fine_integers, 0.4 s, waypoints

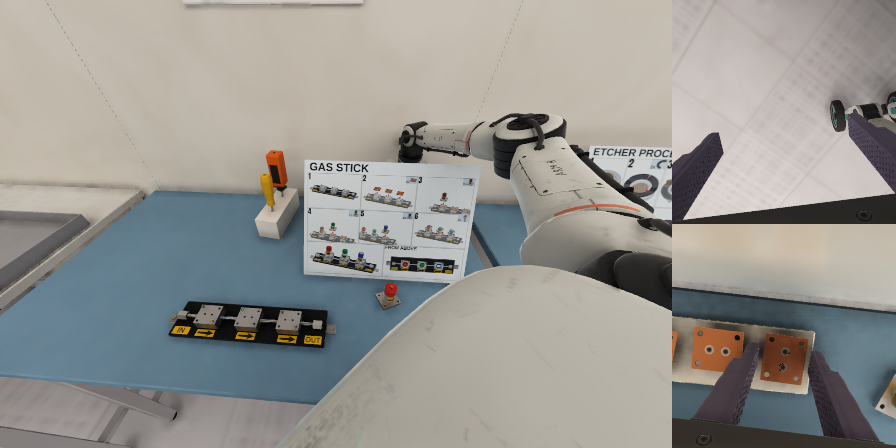R 484 -662 890, 10 -10 -99, -74 -68 0, 51. L 329 501 1210, 0 0 -100, 0 -100 0, 128. Base. Head -41 41. Camera 133 -55 1370, 56 -50 -66, -66 -75 0
48417,-66158,89035,28237,-12384,1994,5100,32885,50078,120981,31407,-4,6,12800,0,0,0,-7212,7217

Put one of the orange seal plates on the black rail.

48402,-66197,89019,28190,-12363,1954,3628,32888,50069,120984,31408,-4,5,12800,-28,-1,0,-7196,7210
